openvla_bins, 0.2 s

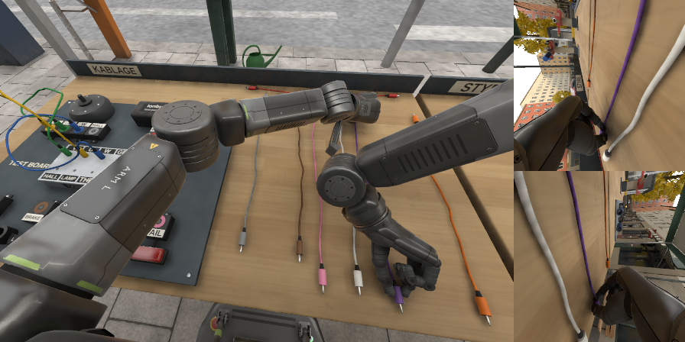R 243 204 346, 1 99 12, 100 0 -9, 1, tips 13 36 124, 15 61 126, 6 44 74, -10 40 66, -22 39 59. L 293 -166 603, 15 -23 96, -99 -8 13, 1, tips 14 -36 124, 15 -60 127, 6 -43 73, -10 -40 65, -22 -39 59. Base. Camera 418, -2 -57 -82

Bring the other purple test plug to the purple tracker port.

128 127 127 128 128 128 0 128 131 127 129 125 127 128 128 127 128 128 127 128 128 127 128 128 127 128 128 128 0 128 126 127 128 130 127 128 128 127 128 128 127 128 128 127 128 128 128
